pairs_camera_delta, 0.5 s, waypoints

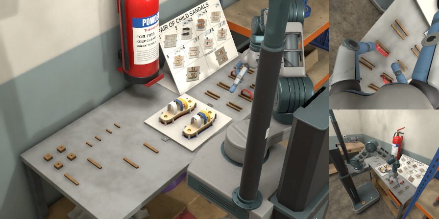R 345 -107 2005, -11 83 54, -74 -43 51, 63, tips 0 -41 157, 124 0 138, 0 41 157, -124 0 138. Base. Camera 1263, 0 -77 -63

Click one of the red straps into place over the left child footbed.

position x=+0 y=+34 z=+27 rotation rx=-0.5 ry=+0.3 rz=-0.4 grip=-1 thumb thumb_x=+0 thumb_y=+0 thumb_z=+0 index index_x=-1 index_y=+0 index_z=+0 middle middle_x=+0 middle_y=+0 middle_z=+0 ring ring_x=+1 ring_y=+0 ring_z=+0 | base forward=+0 left=+0 turn_left=+0.0
